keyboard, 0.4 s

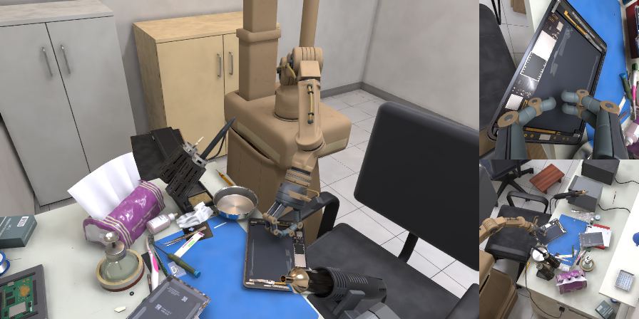R 90 574 548, -31 79 -52, -79 -53 -32, 6, tips 0 -11 108, 10 9 109, -10 10 109. Camera 1337, 0 55 83, 100 0 0

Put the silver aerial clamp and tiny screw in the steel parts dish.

> d13 s9 q1 z2
